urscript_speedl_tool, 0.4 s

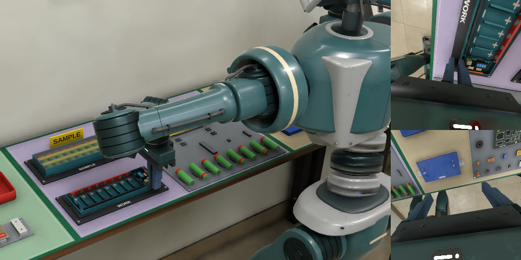R 440 713 1652, 1 100 0, 80 -1 60, 110. L -59 906 1240, 0 100 1, -60 0 80, 9. Base. Camera 934, 2 52 86, 100 -5 0

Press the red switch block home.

speedl(in_tool([0.000, 0.000, 0.000, 0.00, 0.00, 0.00]), a=5) # right
rq_move(0) # right
speedl(in_tool([-0.001, -0.002, 0.034, 0.01, 0.01, -0.01]), a=5) # left
rq_move(232) # left
set_base([0.000, 0.000, 0.000])
